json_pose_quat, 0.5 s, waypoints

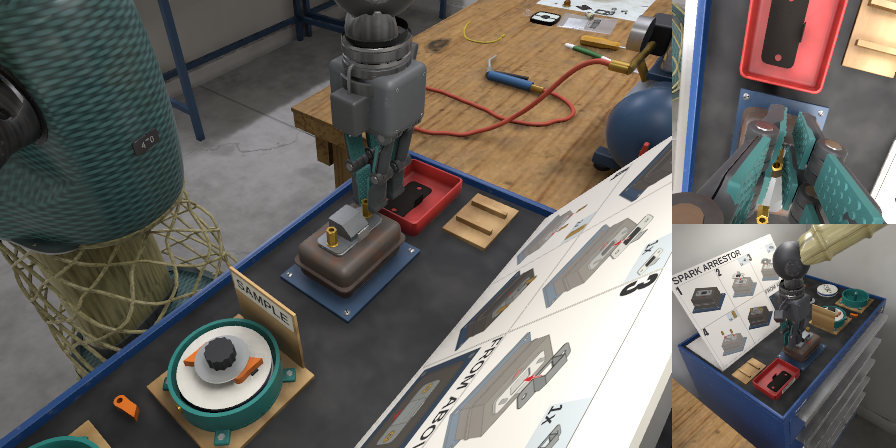R 711 -107 90, 1 2 -100, 96 -30 0, 9. Camera 894 -516 438, -38 64 -67, 88 47 -5
{"arm": {"position": [0.711, -0.107, 0.090], "rotation": [0.005, -0.805, -0.593, -0.007], "gripper": 0.009}}

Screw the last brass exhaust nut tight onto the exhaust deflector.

{"arm": {"position": [0.721, -0.115, 0.090], "rotation": [0.001, -0.949, -0.315, -0.006], "gripper": 0.000}}
